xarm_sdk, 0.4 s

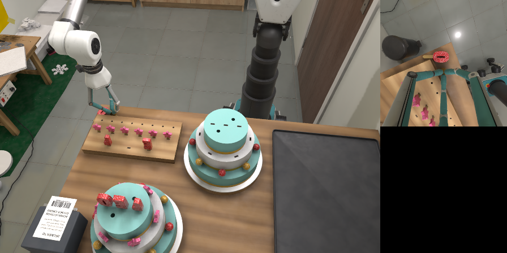R 462 -522 855, -1 0 -100, -69 73 0, 5, tips 0 -9 200, 8 5 200, -8 5 200. Base. Camera 1036 -24 1638, -58 -19 -79, -27 96 -4
arm.set_servo_cartesian([462.4, -522.0, 854.9, 179.8, -0.2, -136.5])
arm.set_gripper_position(26)
arm.move_thumb(0.0, -8.6, 199.8)
arm.move_index(8.2, 4.6, 199.7)
arm.move_middle(-8.0, 4.7, 199.6)
base.move(0.0, 0.0, 0.0)

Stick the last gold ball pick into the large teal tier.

arm.set_servo_cartesian([462.2, -522.2, 852.2, 179.8, -0.2, -136.5])
arm.set_gripper_position(25)
arm.move_thumb(0.0, -8.5, 199.8)
arm.move_index(8.2, 4.6, 199.8)
arm.move_middle(-8.0, 4.7, 199.7)
base.move(0.0, 0.1, 0.0)
